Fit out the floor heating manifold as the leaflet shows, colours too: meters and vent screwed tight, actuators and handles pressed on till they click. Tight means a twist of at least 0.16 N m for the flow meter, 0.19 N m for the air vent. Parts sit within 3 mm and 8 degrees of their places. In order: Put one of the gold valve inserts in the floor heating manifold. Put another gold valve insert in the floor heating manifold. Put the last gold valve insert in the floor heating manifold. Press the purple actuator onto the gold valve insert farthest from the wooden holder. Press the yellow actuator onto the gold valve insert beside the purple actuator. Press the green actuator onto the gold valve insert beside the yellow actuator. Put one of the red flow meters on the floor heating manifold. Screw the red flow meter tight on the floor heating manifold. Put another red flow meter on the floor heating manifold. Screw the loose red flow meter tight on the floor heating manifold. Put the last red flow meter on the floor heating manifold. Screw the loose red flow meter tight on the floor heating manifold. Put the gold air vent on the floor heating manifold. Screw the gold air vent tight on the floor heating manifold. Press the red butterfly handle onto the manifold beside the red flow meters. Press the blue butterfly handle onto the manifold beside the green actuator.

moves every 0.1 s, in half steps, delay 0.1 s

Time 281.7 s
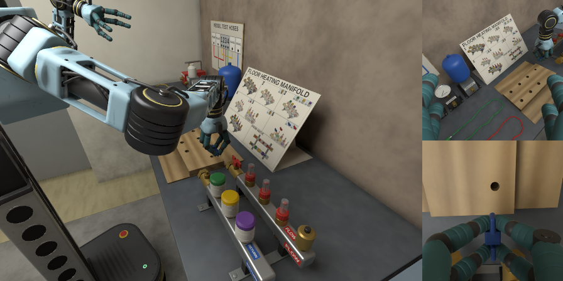C533 R501607398501600501593498537000t518493630i519508631m481508631r481493630e478542329 L411518482589543485473524407112t519566631i519434631m481434631r481566631e327562493

R474456379
R474458383498498504500
R477474403498498504500
R485500435
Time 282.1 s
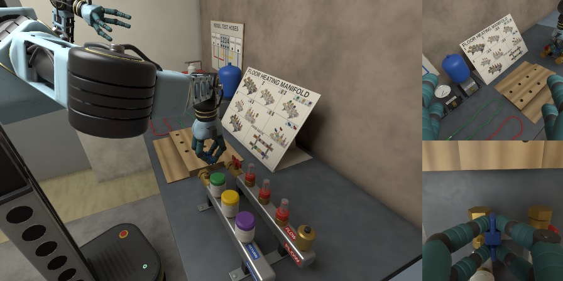C533 R496599378501600500592499538000t518493630i519508631m481508631r481493630e472523311 L411518482589543485473524407112t519566631i519434631m481434631r481566631e327562493

R492516466
hold
hold
R498502498
